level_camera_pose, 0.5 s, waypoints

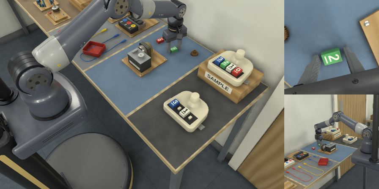R 115 773 906, 0 100 0, -91 0 -42, 50. Base. Camera 790, -5 78 62, 100 6 0
R529693477500600500409500458050 B500500500

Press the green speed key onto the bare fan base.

R529693477500600500409500458011
